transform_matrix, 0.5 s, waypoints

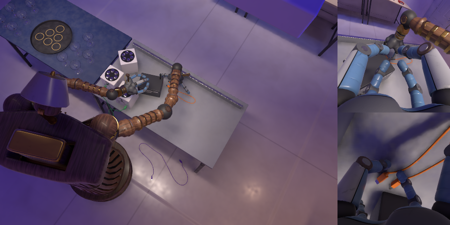R 775 -530 800, 0 0 -100, -93 36 0, 22, tips 0 -22 178, 143 0 160, 3 20 178, -146 0 157. L 618 -321 1066, 70 -67 -24, -9 -42 90, 34, tips 0 27 179, 27 0 179, 0 -27 179, -27 0 179. Base. Camera -277 -612 2877, 35 3 -93, 22 -97 5
right matrix: -0.360 -0.933 -0.001 0.775 -0.933 0.360 0.000 -0.530 0.000 0.001 -1.000 0.800; gripper: 0.022; thumb: 0.000 -0.022 0.178; index: 0.143 0.000 0.160; middle: 0.003 0.020 0.178; ring: -0.146 0.000 0.157
left matrix: 0.707 -0.085 0.702 0.618 0.614 -0.419 -0.669 -0.321 0.351 0.904 -0.244 1.066; gripper: 0.034; thumb: 0.000 0.027 0.179; index: 0.027 0.000 0.179; middle: 0.000 -0.027 0.179; ring: -0.027 0.000 0.179
base: 0.000 0.000 0.000

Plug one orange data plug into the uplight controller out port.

right matrix: -0.360 -0.933 0.002 0.787 -0.933 0.360 -0.015 -0.502 0.013 -0.008 -1.000 0.796; gripper: 0.025; index: 0.147 0.000 0.158; middle: -0.003 0.024 0.180
left matrix: 0.710 -0.076 0.700 0.619 0.610 -0.429 -0.666 -0.321 0.351 0.900 -0.258 1.066; gripper: 0.035
base: 0.000 0.000 0.001
